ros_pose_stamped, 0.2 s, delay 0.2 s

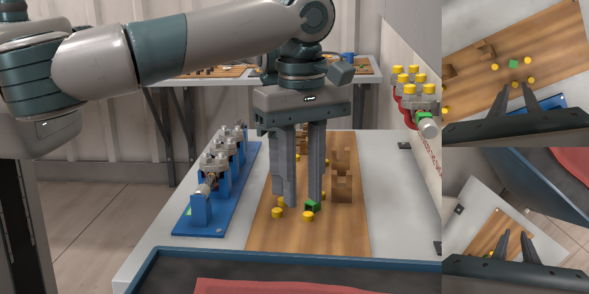R 737 -323 131, 0 0 -100, -84 -55 0, 29. L 671 -93 45, 0 0 -100, -20 -98 0, 35. Camera 818 -1006 447, -27 91 -33, 96 26 -6
right_pose: {position: {x: 0.7372, y: -0.3229, z: 0.1310}, orientation: {x: 0.880, y: -0.475, z: -0.001, w: 0.000}}
right_gripper: {position: 0.0294}
left_pose: {position: {x: 0.6707, y: -0.0926, z: 0.0450}, orientation: {x: -0.995, y: 0.100, z: -0.001, w: 0.001}}
left_gripper: {position: 0.0352}

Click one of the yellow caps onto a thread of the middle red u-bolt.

right_pose: {position: {x: 0.7371, y: -0.3205, z: 0.1318}, orientation: {x: 0.880, y: -0.474, z: -0.001, w: 0.000}}
left_pose: {position: {x: 0.6701, y: -0.0907, z: 0.0447}, orientation: {x: -0.995, y: 0.100, z: -0.001, w: 0.000}}
